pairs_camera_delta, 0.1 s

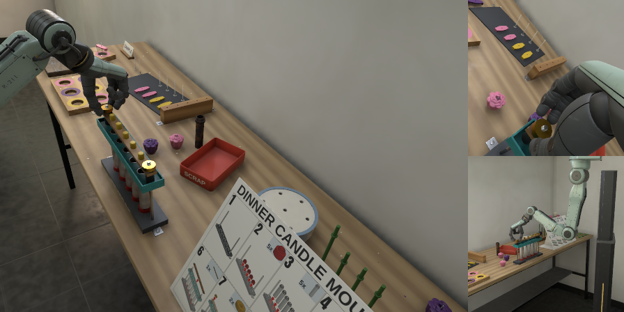R -344 -136 897, -11 78 62, 49 -50 71, 32, tips 19 31 149, 31 82 150, 8 81 150, -14 48 79. Base. Camera 689, 11 -78 -61

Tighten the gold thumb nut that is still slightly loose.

position x=+0 y=+0 z=+0 rotation rx=+0.0 ry=+0.1 rz=+0.1 grip=-9 thumb thumb_x=+0 thumb_y=+5 thumb_z=-1 index index_x=+0 index_y=-4 index_z=+0 middle middle_x=+0 middle_y=-5 middle_z=+0 ring ring_x=+0 ring_y=+0 ring_z=-1 | base forward=+0 left=+0 turn_left=+0.0
